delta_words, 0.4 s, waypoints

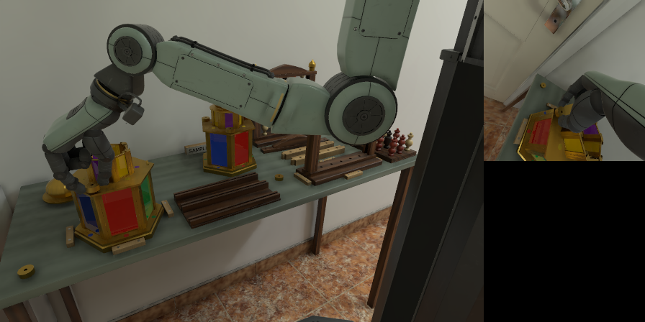R -283 268 473, -5 98 20, -97 0 -23, 6, tips 12 37 149, 27 73 151, 8 52 85, -13 50 75. Base. Camera 423, 0 43 90, 100 1 0

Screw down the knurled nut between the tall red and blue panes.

R right 0 tipaway 0 open 4t508496500i494503499m500500500r500500500 B500500500
